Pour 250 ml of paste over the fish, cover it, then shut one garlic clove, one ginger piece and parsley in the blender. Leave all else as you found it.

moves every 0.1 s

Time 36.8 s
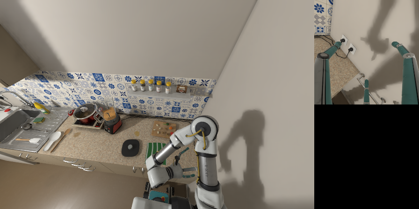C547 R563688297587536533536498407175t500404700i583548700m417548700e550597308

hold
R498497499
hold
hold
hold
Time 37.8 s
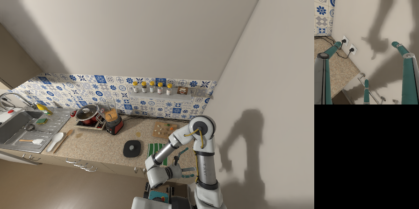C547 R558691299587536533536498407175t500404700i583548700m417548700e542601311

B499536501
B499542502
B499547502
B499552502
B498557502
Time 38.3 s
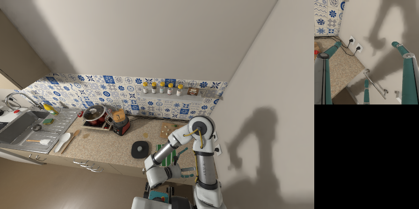C547 R556690298588536532535498406175t500404700i583548700m417548700e542600310

B498561503
B498565503
B499569503
B498572503
B498574503
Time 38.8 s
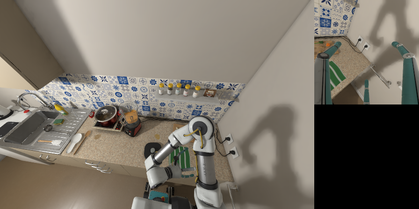C547 R560694297587536532535498406175t500404700i583548700m417548700e546604309

B498576503
B498578503
B498578503
B498578503
B498578503
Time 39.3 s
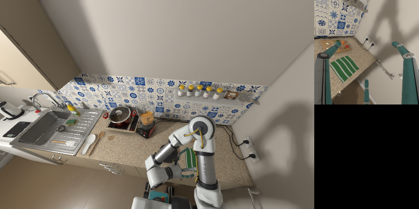C547 R557690299587536533536498407175t500404700i583548700m417548700e543600311

B498577503
B498575503
B498573503
B498570503
B498567503
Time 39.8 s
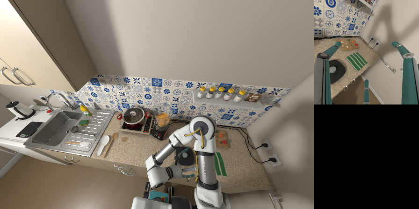C547 R556690295587536533536498407175t500404700i583548700m417548700e543599307

B498563503
B498559503
B499554502
B499550502
B499544502
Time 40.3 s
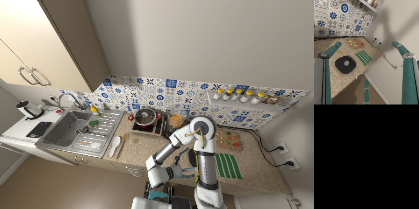C547 R561689296588536532535498406175t500404700i583548700m417548700e549599308

B499538502
B499532501
B499526501
B499519501
B500512501
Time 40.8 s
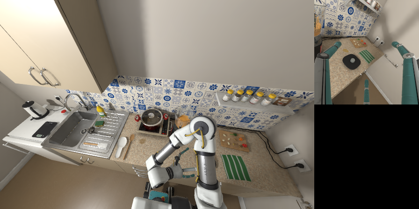C547 R562691298587536534537498407175t500404700i583548700m417548700e550601310

B500506500
hold
hold
hold
hold
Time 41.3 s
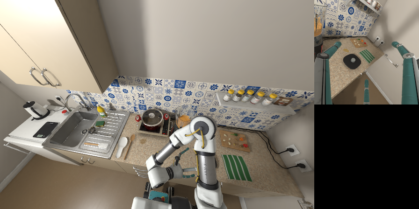C547 R563691298587536533536498407175t500404700i583548700m417548700e550601310

hold
hold
R494500501500499502500t500504500i496498500m504498500e502495496
R489500503500499506500t500510500i492495500m508495500e504488490
R483502506500498510500t500512500i490494500m510494500e508479483
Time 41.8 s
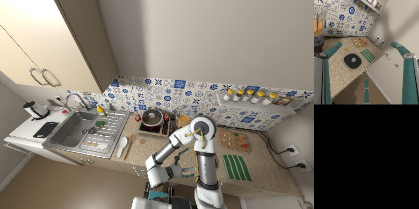C547 R561691298586538534537499407168t500409700i578545700m422545700e549599309

R479503509499497515500t500511500i490495500m510495500e513473475
R474505511499495519500t500511500i490495500m510495500e521472473
R471505514499494522500t500511500i491495500m509495500e534478477
R470506514499494524500t500511500i491494500m509494500e544489484
R470506515499494525500t500511500i491494500m509494500e552497489
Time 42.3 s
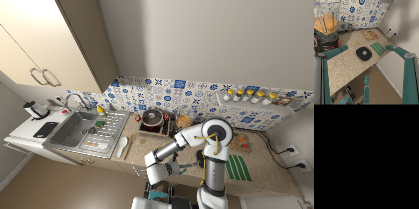C547 R551695304572559538542508409131t500429700i563536700m437536700e558590300

R472506515499494526500t500511500i491494500m509494500e556503491
R473505514499493526500t500511500i490495500m510495500
R474505513499493526500t500511500i490495500m510495500e561516496
R474506512499493525500t500511500i490495500m510495500e562523499
R475506512498494525500t500511500i490494500m510494500
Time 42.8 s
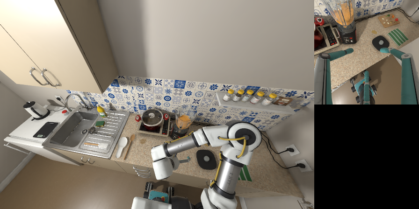C547 R538699310543580542544521413095t500447700i547528700m453528700e580594298

R476506513499494525500t500512500i490494500m510494500
R477506512499494525500t500512500i490494500m510494500
R477507512499494526500t500512500i490494500m510494500
R477507512499494526500t500505500i490494500m510494500
R477507513499494526500t500506500i495497500m505497500
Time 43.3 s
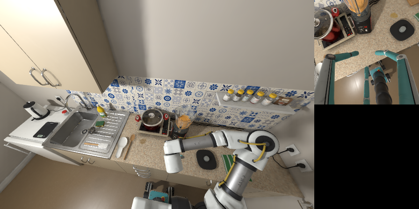C547 R526703315508591542541535416059t500465700i531518700m469518700e602607296

R478508512499494525500t500501500i499499500m501499500
R478508512499493525500t500510498i491495498m509495498e551546480
R478508512499493525500t500502500i498499500m502499500e549548477
R478509513499494526500t500507499i492495498m508495498e545549475
R478509512499494526500t500497501i503502501m497502501e541553475
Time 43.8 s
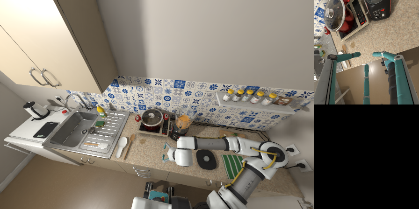C547 R515706320473588539534546418044t500472699i524514699m476514699e620624289

R477510513499494526500t500497500e537553476
R476510513499494526500
R475511513499494526500
R475512513499494526500
R475512514499494526500
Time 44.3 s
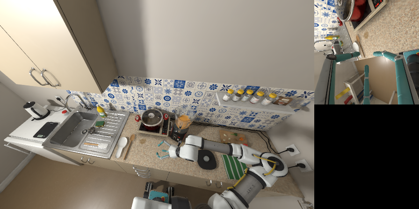C547 R503710326441573534522555419050t500469699i527516700m473516700e631644282

R474512514499494526500
R473512515499494526500
R471513515499494526500
R470514516500494526500e498571495
R470515517500495525500e492581494
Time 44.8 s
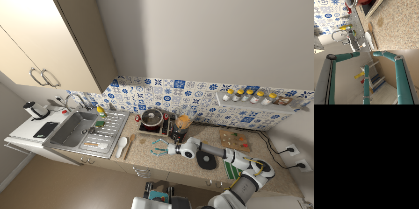C547 R491713332416548525509558419050t500469699i527516700m473516700e632666281

R470515517500496524500e486590490
R471514516500496522500e481593486
R473512513500497520500e476588483
R478508510500498516500e477572483
R482506507500499512500e480554485
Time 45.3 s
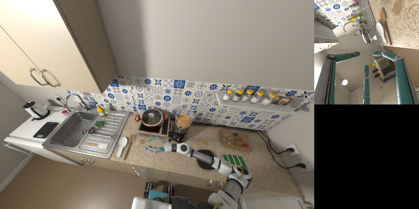C547 R480717338405524520498559419050t500469699i527516700m473516700e624699278

R488503504500499508500
hold
R497499500
hold
hold
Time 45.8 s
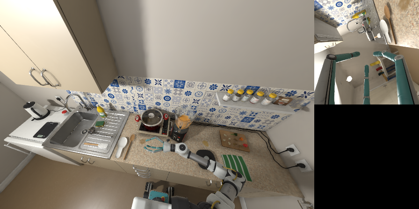C547 R477718340403516519494558419050t500469699i527516700m473516700e621708276

hold
hold
hold
R497498498
hold
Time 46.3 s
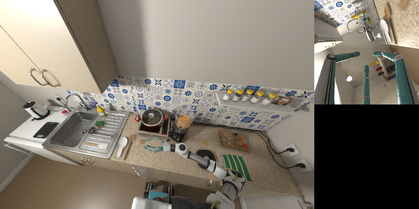C547 R477718340403516519494558419050t500469699i527516700m473516700e621708276

hold
hold
hold
hold
R498496503502501500500
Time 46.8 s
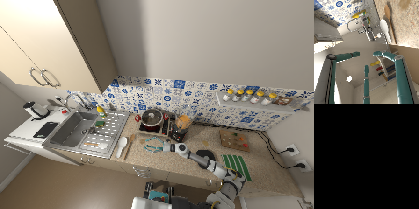C547 R477718339403516519494558419050t500469699i527516700m473516700e621707277

R496491512504504501500e499500502
R495484524507508502500e497500506
R494477536510512503500e494500510
R494471548513516503500e491500513
R496468558516520502500e488500517
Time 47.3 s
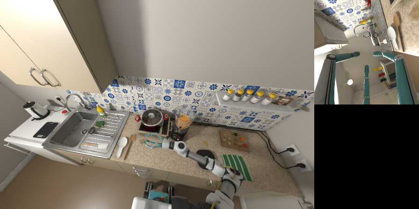C547 R476711350405510530483566426050t500469699i527516700m473516700e619707280

R499468565517523499500
R503474569516526495500e484499522
R507479571515528490500e481498524
R511487569512529485500e479497526
R514497563510528480500e478495527
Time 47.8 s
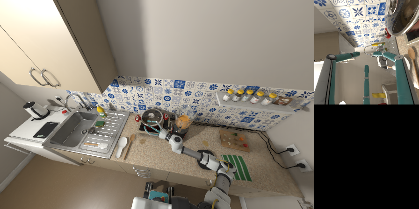C547 R479701380422507562468581451050t500469699i527516700m473516700e612706291

R516507555506526475500e478494527
R517515545503523472500e478492526
R516520534500520469500e478491525
R515523524497516468500e479491523
R514523515496512469500e481490521
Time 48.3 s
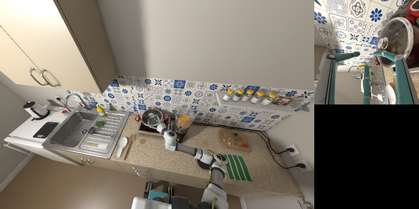C547 R487707399449527582489592463050t500469699i527516700m473516700e603702302

R513522508495509472500e484490518
R511518503495506477500e488491514
R508513500495504482500e489493511
R504508499496502488500
R501504498
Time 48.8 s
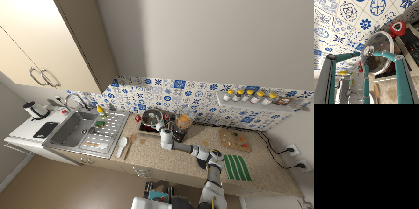C547 R493716402468546583514589457050t500469699i527516700m473516700e598699307

hold
hold
hold
hold
R496503507t500495500i505502500m496502500
